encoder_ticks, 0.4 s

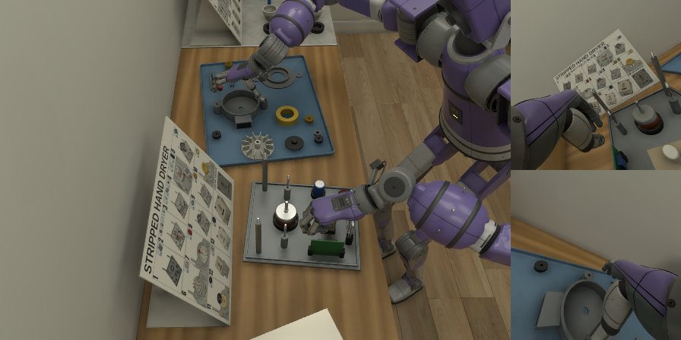R joints 98 81 -85 112 42 -72 89, 484 -437 61, 0 0 -100, 70 -72 0, 96, tips 15 -34 107, 21 129 107, 4 130 108, -12 128 107. L joints 93 55 -71 122 37 -59 53, 548 121 133, 24 -9 -97, -91 33 -26, 12, tips 15 -33 124, 23 -60 125, 6 -60 126, -10 -40 66. Torso joints 393. Base. Camera 905 560 1027, -27 -57 -78, -90 44 -1
3162,2965,1082,3317,2531,1230,3056,96,15,-34,107,21,129,107,4,130,108,-12,128,107,3105,2672,1244,3434,2467,1371,2655,12,15,-33,124,23,-60,125,6,-60,126,-10,-40,66,393,0,0,2048

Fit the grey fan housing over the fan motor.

3116,2944,1064,3289,2487,1273,3094,96,15,-31,111,21,125,110,4,127,110,-12,125,109,3105,2672,1244,3434,2467,1371,2655,12,15,-33,124,23,-61,126,6,-59,125,-10,-40,66,393,0,0,2048
